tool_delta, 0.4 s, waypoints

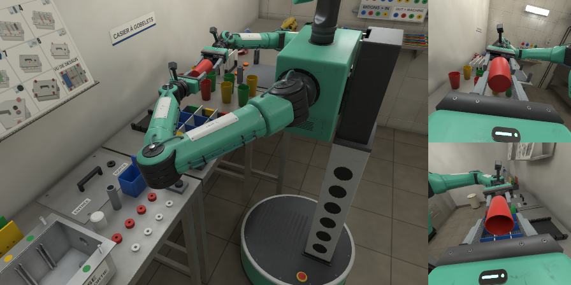R -54 514 1179, -41 21 -89, -91 1 42, 74. L -86 512 1114, 44 1 90, 90 0 -44, 49. Base. Camera 1618, -2 61 79, 100 4 0

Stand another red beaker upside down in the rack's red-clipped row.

R495497477500495500500 L498502476500495500491 B500500500
